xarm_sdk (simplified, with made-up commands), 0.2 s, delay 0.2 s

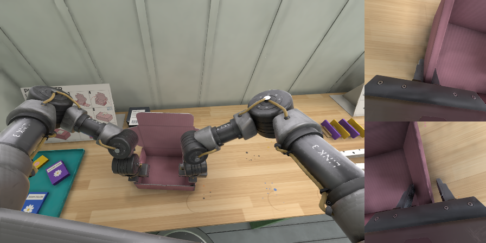R 399 5 29, 21 2 -98, 10 -99 0, 56. L 372 240 17, 21 2 -98, 10 -99 0, 9. Base. Head 8 49. Camera 127 11 714, 64 9 -76, 14 -99 0
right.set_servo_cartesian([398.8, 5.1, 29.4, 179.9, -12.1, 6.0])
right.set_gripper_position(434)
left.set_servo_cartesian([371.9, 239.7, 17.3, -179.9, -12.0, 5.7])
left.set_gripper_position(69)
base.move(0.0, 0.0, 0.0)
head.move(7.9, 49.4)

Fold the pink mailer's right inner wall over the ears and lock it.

right.set_servo_cartesian([399.0, -0.1, 21.5, 180.2, -12.1, 5.8])
right.set_gripper_position(20)
left.set_servo_cartesian([372.0, 239.9, 17.2, -179.8, -11.8, 5.8])
left.set_gripper_position(0)
